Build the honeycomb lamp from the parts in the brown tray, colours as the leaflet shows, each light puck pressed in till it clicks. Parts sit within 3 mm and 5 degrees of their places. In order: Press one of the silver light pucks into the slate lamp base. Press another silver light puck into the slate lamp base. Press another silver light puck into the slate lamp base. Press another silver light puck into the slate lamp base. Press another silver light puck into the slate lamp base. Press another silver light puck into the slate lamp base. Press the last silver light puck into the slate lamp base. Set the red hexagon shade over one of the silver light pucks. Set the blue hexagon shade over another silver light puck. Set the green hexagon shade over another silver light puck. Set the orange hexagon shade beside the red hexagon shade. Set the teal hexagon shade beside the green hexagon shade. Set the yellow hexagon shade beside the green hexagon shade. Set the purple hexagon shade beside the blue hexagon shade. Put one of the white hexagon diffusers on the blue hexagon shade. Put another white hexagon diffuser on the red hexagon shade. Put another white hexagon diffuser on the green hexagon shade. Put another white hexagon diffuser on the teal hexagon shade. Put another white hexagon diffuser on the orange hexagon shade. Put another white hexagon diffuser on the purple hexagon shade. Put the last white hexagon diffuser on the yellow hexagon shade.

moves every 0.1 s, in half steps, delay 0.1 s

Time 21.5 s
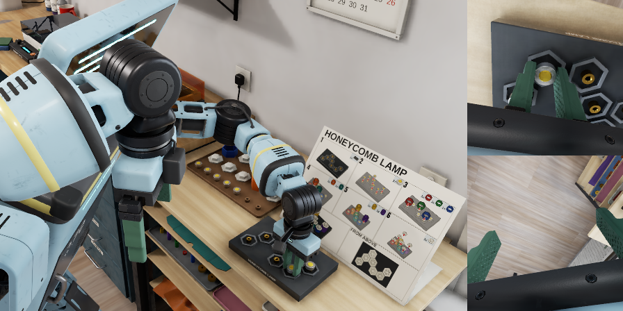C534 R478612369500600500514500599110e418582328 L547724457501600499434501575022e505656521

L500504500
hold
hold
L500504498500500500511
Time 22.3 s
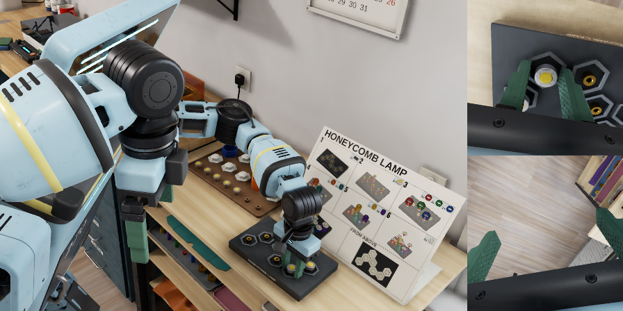C534 R478611369500600500514500599110e418582328 L547725457501600499434501575033e506655520

L500466502
L492456520
L478462554
L468476584
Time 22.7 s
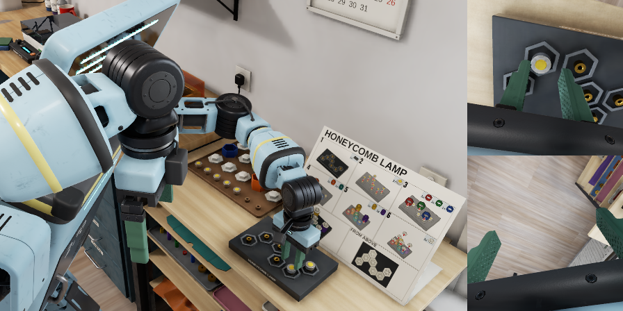C534 R478611369500600500514500599110e418582328 L545718460501600499434501575033e505652523

L464486594e468486592
L462492596e460486592
L462494594
L462498596
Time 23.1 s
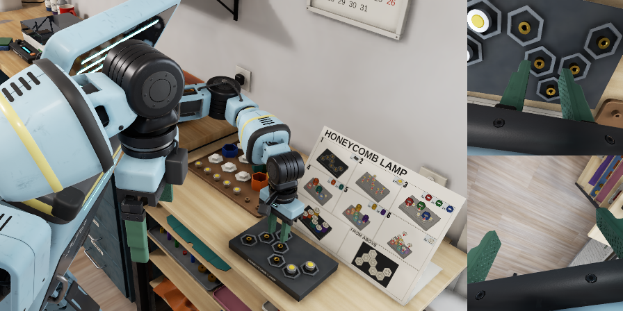C534 R478611369500600500514500599110e418582328 L537715480501600499434501575033e498649543

L460502596
L460502596
L462502596
L462504596e430494566
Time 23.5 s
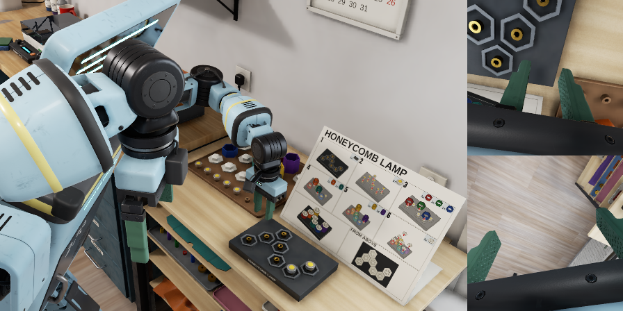C534 R478611369500600500514500599110e418582328 L529715501501600499434501575033e485649561

L462506596e426494562
L462508596e422500556
L462510596e420500550
L464512594
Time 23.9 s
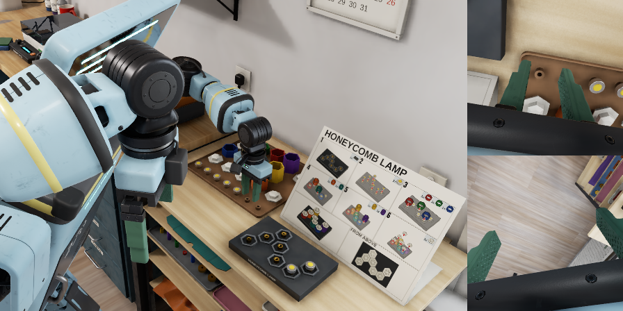C534 R478611369500600500514500599110e418582328 L520716525501600499434501575033e464648577

L464516588
L470518576
L480522554
L488518530
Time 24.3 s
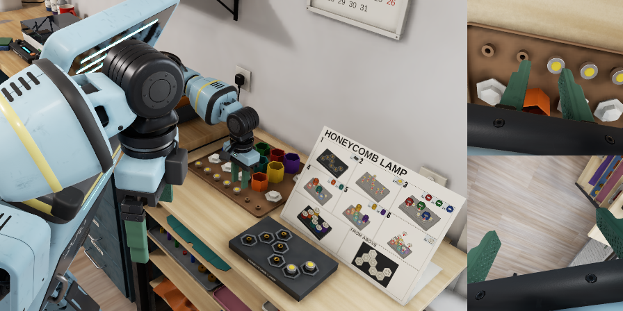C534 R478611369500600500514500599110e418582328 L513720540501600499434501575033e453648583

hold
L500502502
hold
hold
L500514500
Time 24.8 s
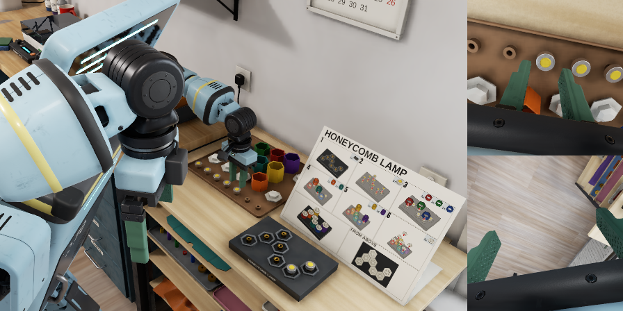C534 R478611369500600500514500599110e418582328 L512721542501600500434501575033e450649584

L500530500
L500534500
L500530500
L500520500
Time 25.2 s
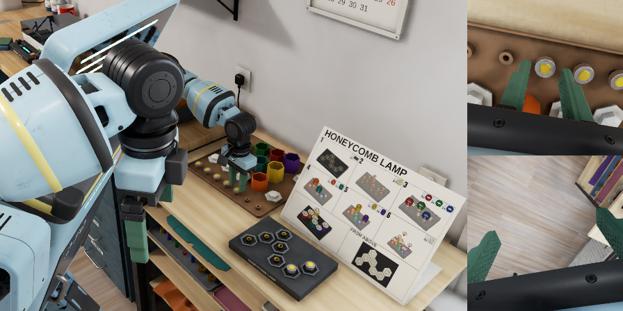C534 R478611369500600500514500599110e418582328 L512727542501600500434501575033e451650583

L500510500
hold
hold
L500500500500500500467
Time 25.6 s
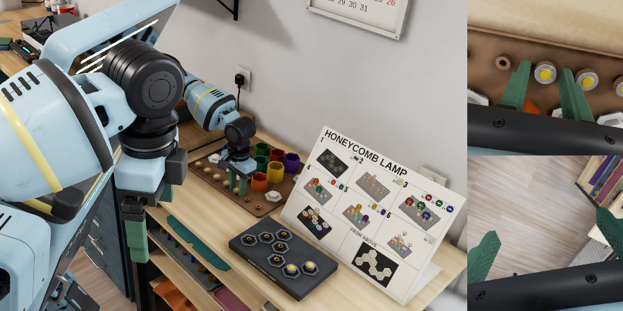C534 R478611369500600500514500599110e418582328 L513729542501600500434501575033e452650583

hold
hold
hold
L500498500
L500478500
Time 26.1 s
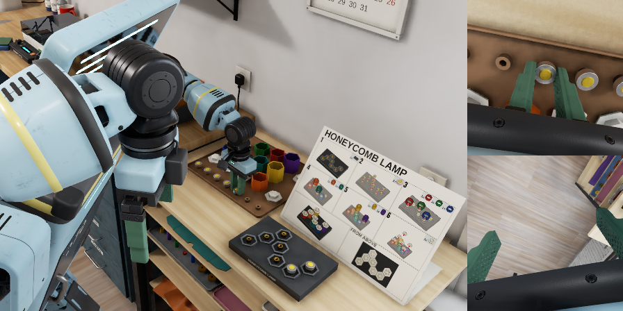C534 R478611369500600500514500599110e418582328 L512729542501600500434501575021e452650583

L502458492
L512454464
L524458430
L530468410e574494468
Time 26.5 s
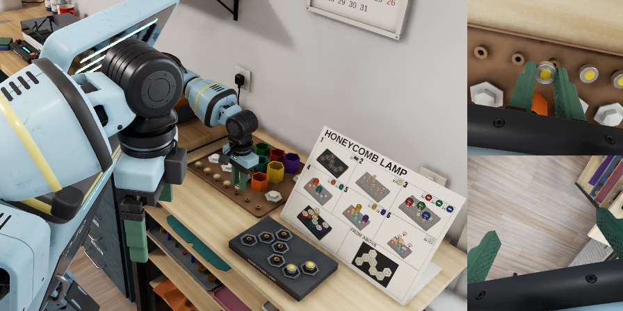C534 R478611369500600500514500599110e418582328 L515720535501600500434501575021e456649582

L532478404
L532482404
L530484404
L532488402
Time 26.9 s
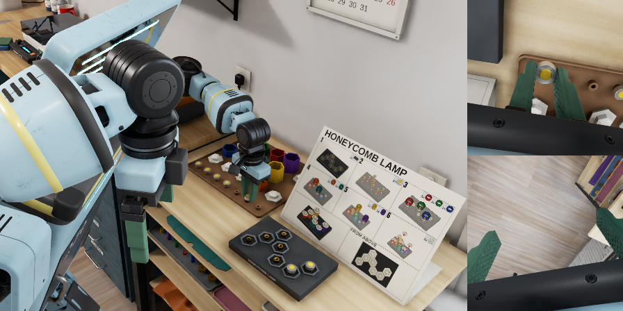C534 R478611369500600500514500599110e418582328 L521716516501600500434500575021e469648575

L534490400
L532492402e570496432
L532494404e566494426
L532496404e562498422
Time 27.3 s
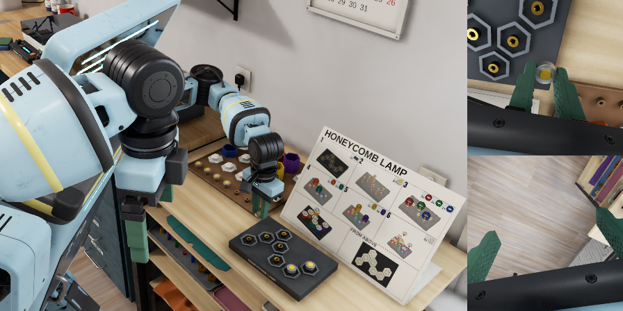C534 R478611369500600500514500599110e418582328 L528714495500600500434500575021e485648561

L532498402e556502420
L532502404e550504416
L530506410e542506418
L522514432
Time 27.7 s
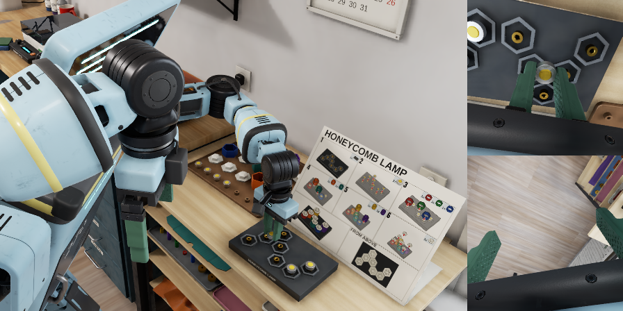C534 R478611369500600500514500599110e418582328 L536714472500600500434500575021e500649539

L514516458
L506512480
hold
hold
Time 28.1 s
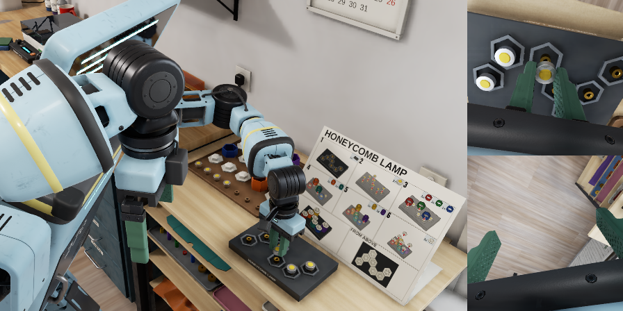C534 R478611369500600500514500599110e418582328 L538717466500600499434501575021e502651533

hold
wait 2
L500506502
L502514502
L502520502
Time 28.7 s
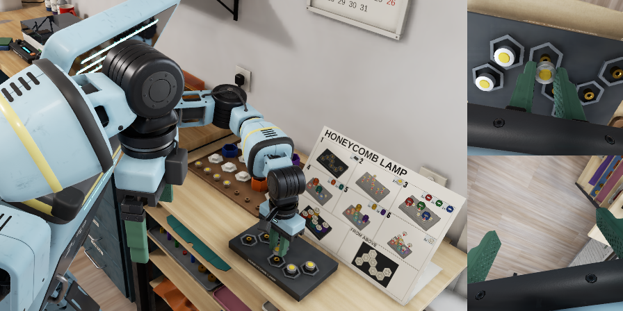C534 R478611369500600500514500599110e418582328 L538718466501600499434501575021e502651533

L500520500
L498518500
L500514500
L500514500
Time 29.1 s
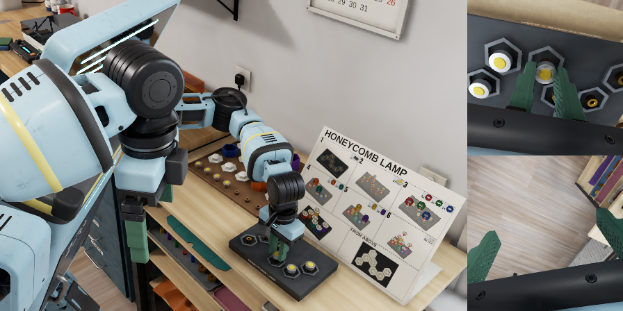C534 R478611369500600500514500599110e418582328 L538721466500600499434501575021e502653533

L500520500
L500526500
L500528500
L500530500
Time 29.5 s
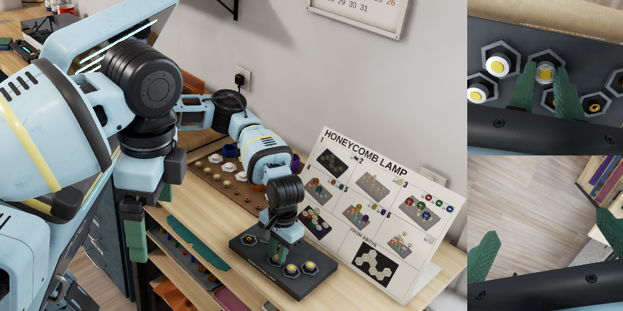C534 R478611369500600500514500599110e418582328 L538724466501600500434501575021e502654533

L500526500
L500514500
L500502500e502492500
L500500500
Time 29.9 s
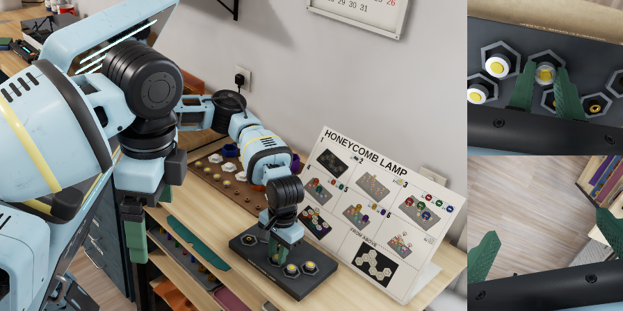C534 R478612369500600500514500599110e418582328 L538724466501600500434501575022e502654533

hold
hold
hold
L500498500500500500511
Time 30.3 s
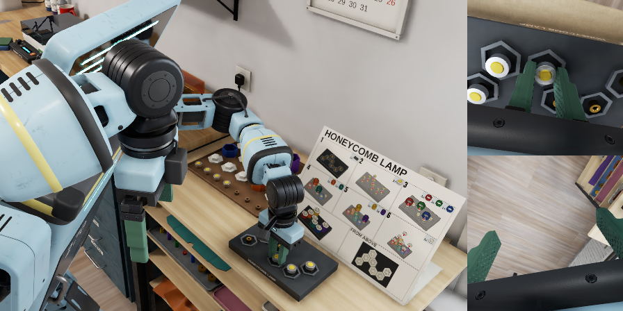C534 R478611369500600500514500599110e418582328 L538724466501600499434501575022e502654533

hold
hold
hold
L500498500
L500480500
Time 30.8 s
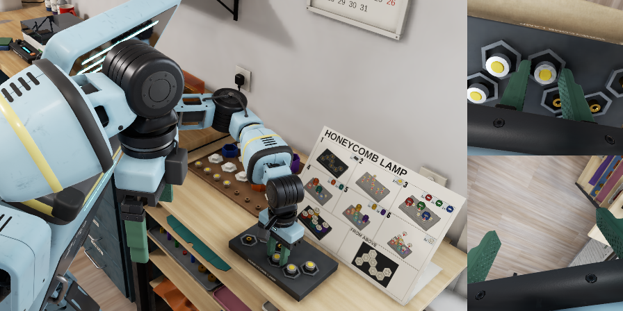C534 R478611369500600500514500599110e418582328 L538724466501600499434501575033e502653533

L498460506
L486458536
L472468570
L464482592
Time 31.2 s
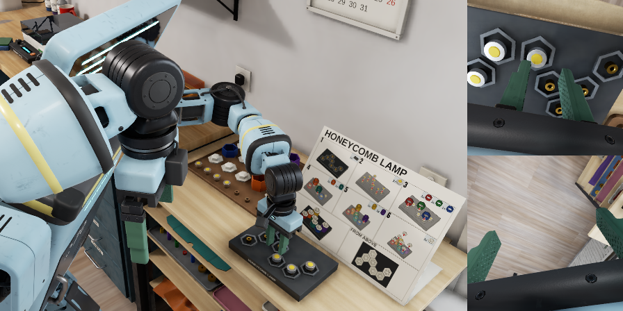C534 R478612369500600500514500599110e418582328 L536716471501600499434501575033e501651537

L462490596e450488586
L462496596e444490582
L462498594e438494578
L462500594
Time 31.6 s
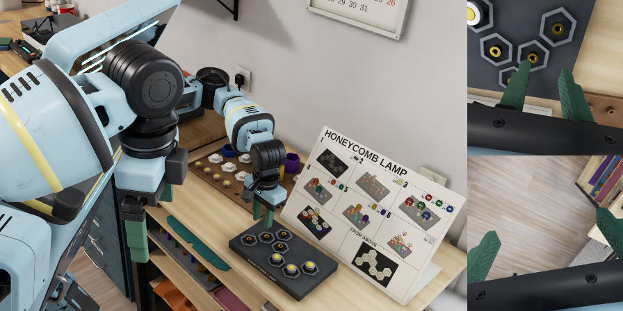C534 R478611369500600500514500599110e418582328 L527714494501600499434501575033e487648560

L462502596
L462504596
L464504596
L462504596
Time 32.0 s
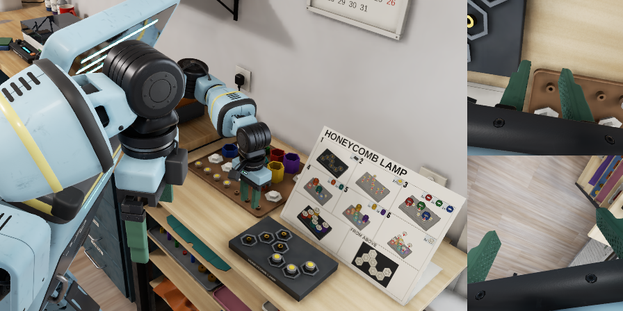C534 R478612369500600500514500599110e418582328 L520715513501600499434501575033e474648571

L462506596
L462510596
L464512594
L464514592
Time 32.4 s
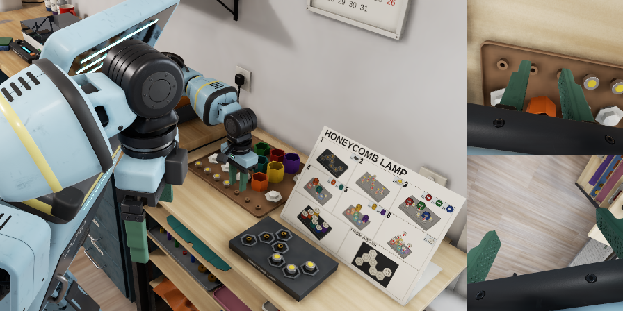C534 R478611369500600500514500599110e418582328 L510716536501600499434501575033e451648584

L466518586
L476522562
L486522540
L494512518
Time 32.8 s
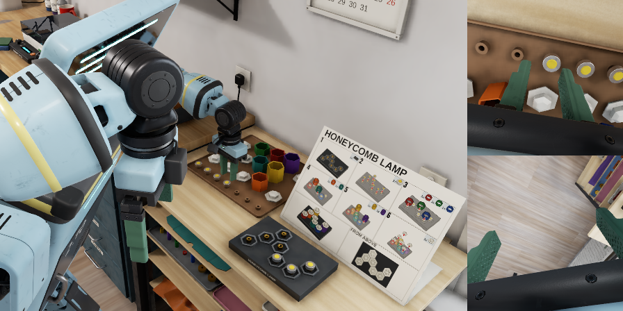C534 R478611369500600500514500599110e418582328 L505721550501600500434501575033e439648587

L498504506
hold
hold
L498516498
L498530498
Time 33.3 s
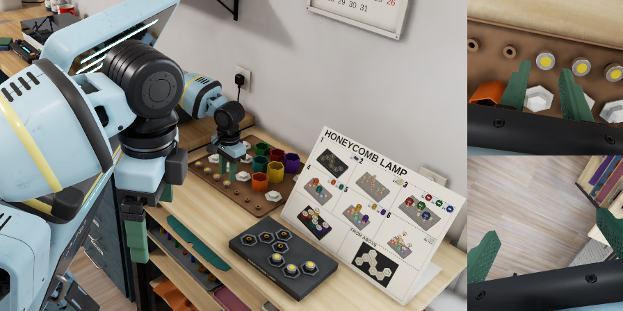C534 R478611369500600500514500599110e418582328 L504721551501600500434501575033e438648587

L500534498
L500530500
L500520500
L500510500
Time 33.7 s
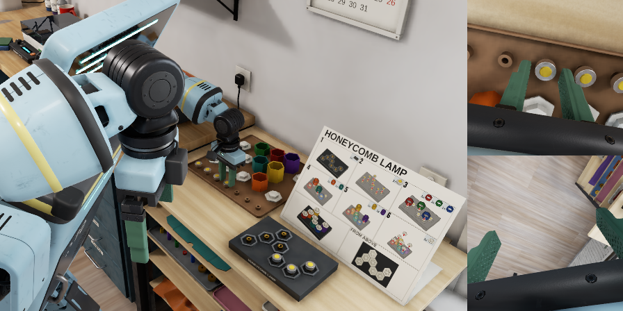C534 R478611369500600500514500599110e418582328 L504728551501600500434501575033e440648586

hold
hold
L500500500500500500467
hold
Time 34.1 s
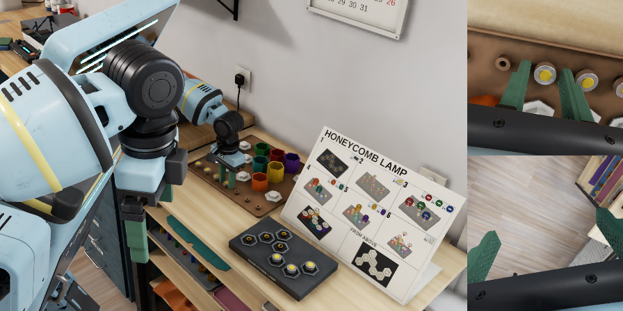C534 R478611369500600500514500599110e418582328 L504729551501600500434501575033e441649586

hold
hold
L500496500
L500478498
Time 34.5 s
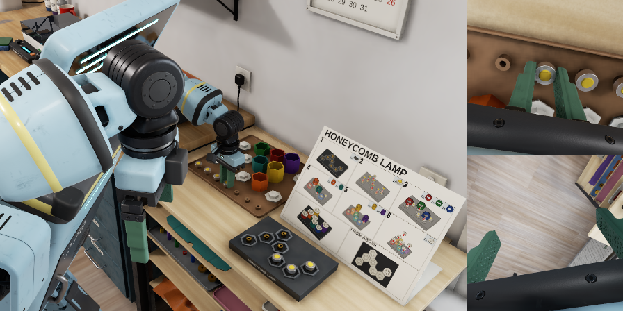C534 R478611369500600500514500599110e418582328 L504729551501600500434501575022e441649586

L504458492
L518452464
L534458434
L544470416
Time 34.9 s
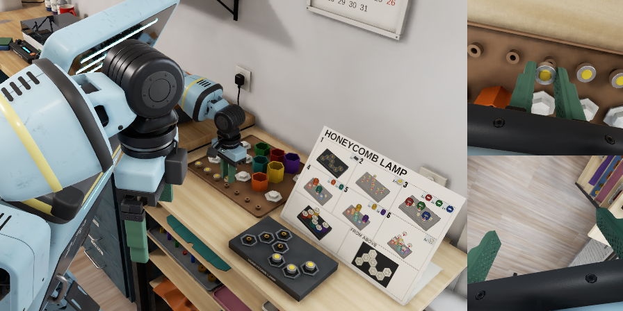C534 R478611369500600500514500599110e418582328 L506722548501600500434501575021e441648586

L546478410e590496470
L546482406e592494462
L548482406e590498456
L546490406e588498450
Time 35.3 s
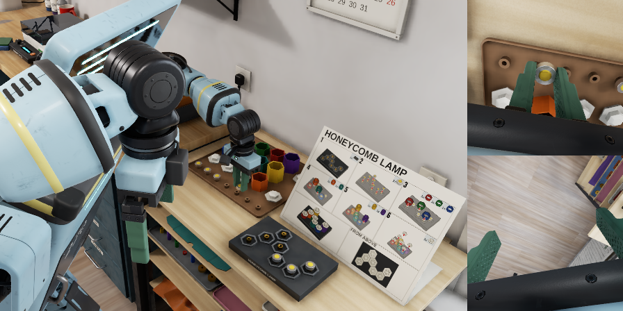C534 R478611369500600500514500599110e418582328 L516716528501600500434501575021e460648580

L546492408
L548490408
L548492406
L546496406
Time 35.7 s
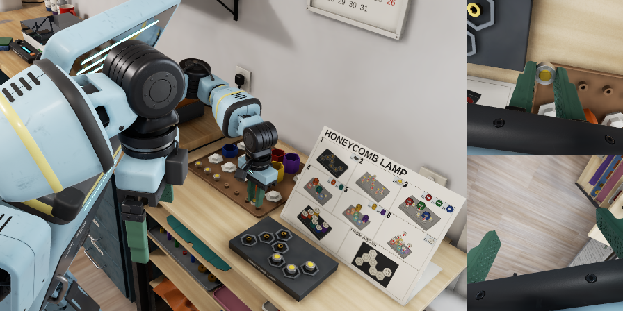C534 R478611369500600500514500599110e418582328 L526714508501600500434501575021e478648568

L546498408e568498422
L546502410e562498418
L544506416e552504422
L532514434e536508438
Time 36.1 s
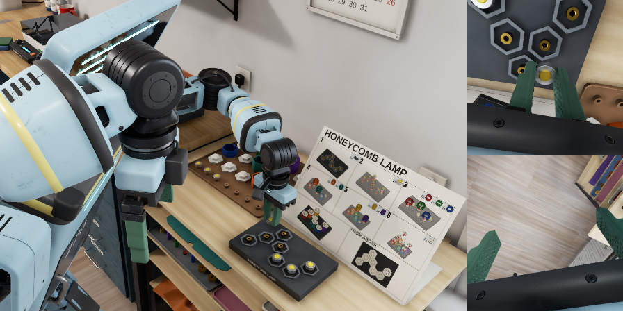C534 R478611369500600500514500599110e418582328 L536714488500600500434500575021e493648551

L520518458
L510510480
hold
hold
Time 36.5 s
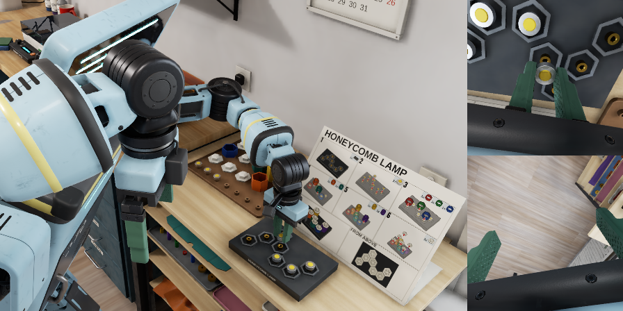C534 R478612369500600500514500599110e418582328 L541717478501600500434501575021e499649541

hold
hold
hold
L502508502
L502514502
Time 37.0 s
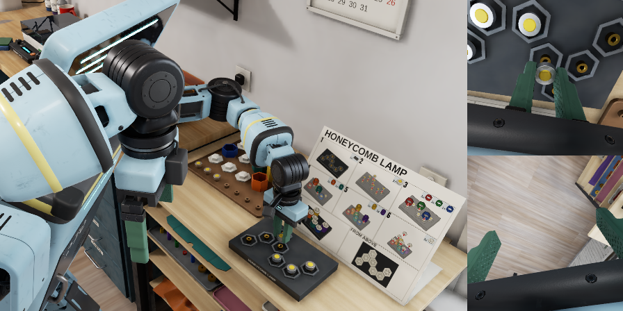C534 R478611369500600500514500599110e418582328 L541717478501600499434501575021e499650541

L502520502
L502520500
L500518500
L500514500
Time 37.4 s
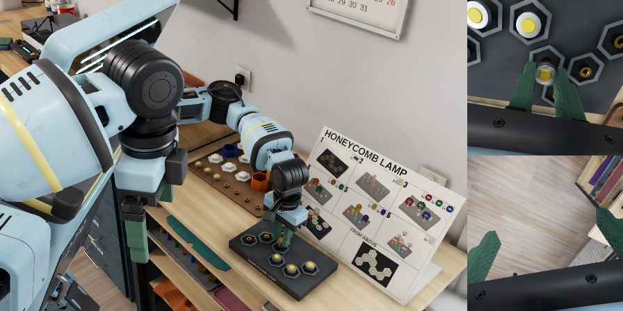C534 R478611369500600500514500599110e418582328 L542721478501600499434501575021e499651541

L500516500
L500520500
L500528500
L502528500
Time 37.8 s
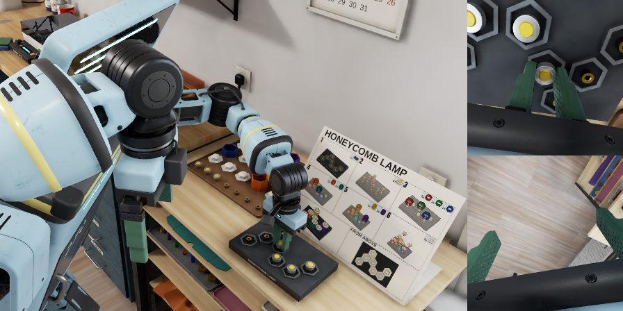C534 R478611369500600500514500599110e418582328 L541724478501600499434501575021e499653541

L502530500
L500528500
L500514500
L500502500
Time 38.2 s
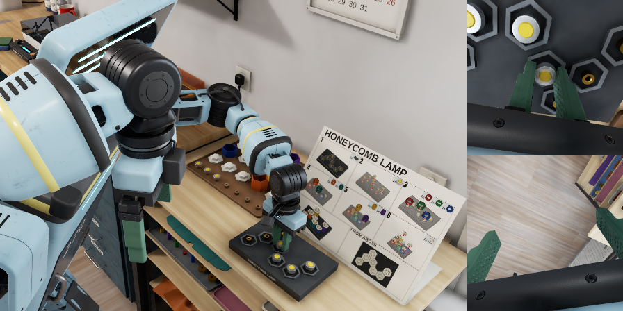C534 R478612369500600500514500599110e418582328 L541724478501600500434501575022e499654540

L502500500
hold
L502498500
hold
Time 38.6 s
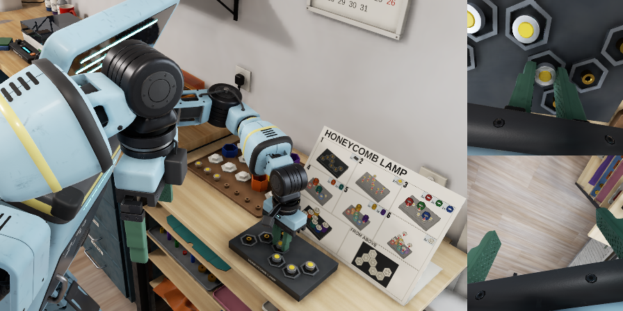C534 R478611369500600500514500599110e418582328 L541724478501600499434501575022e499654541

L502498500500500500511
hold
L500500500
hold
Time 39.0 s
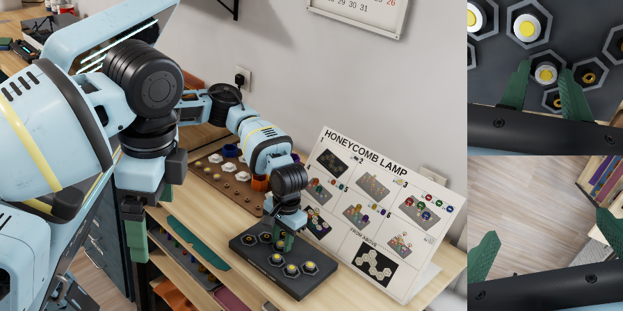C534 R478611369500600500514500599110e418582328 L542724478501600499434501575033e499654541

L498498500
L498478500
L496458506e498474510
L482458536
L462470570
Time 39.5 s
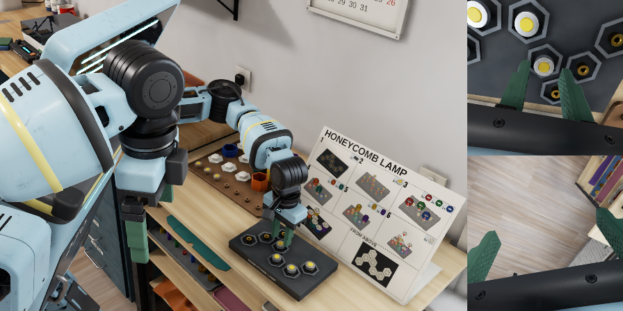C534 R478612369500600500514500599110e418582328 L541718479501600499434501575033e499651542

L452480588
L450490592
L450496592
L450498592e428492574
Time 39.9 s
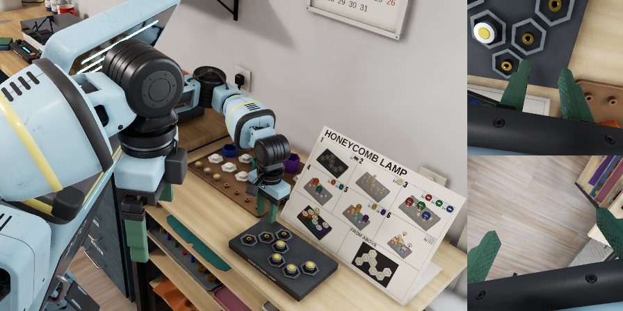C534 R478611369500600500514500599110e418582328 L531714498502600499434502575033e488649558

L448500592
L450500590
L450502592
L450504592
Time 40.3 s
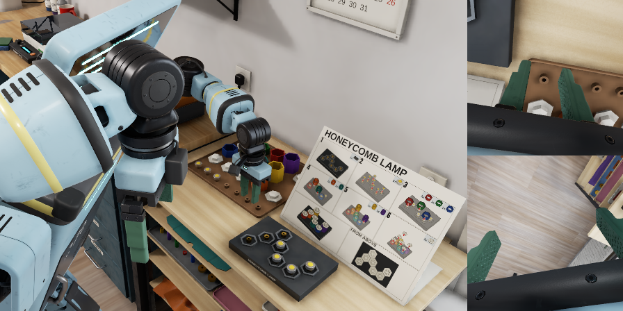C534 R478611369500600500514500599110e418582328 L519714518501600499434502575033e471648574

L450506590
L448508592
L450510590
L450512592
